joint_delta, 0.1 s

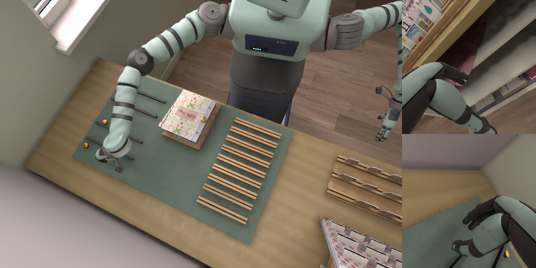R joints 99 63 -100 51 -132 89 -111, 671 -501 835, -1 -1 -100, 18 -98 0, 30, tips 13 18 105, 18 61 105, 3 61 106. L joints -50 49 37 125 85 -46 1, 248 508 717, -1 -1 -100, -100 0 1, 81, tips 13 10 103, 18 -89 104, 3 -90 105. Torso joints 137. Base. Camera 845 25 1832, -34 -19 -92, -26 96 -10

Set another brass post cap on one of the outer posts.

R500500500500500500500501t500500500i499501500m500500500 L500500500499500500499500 B488454500
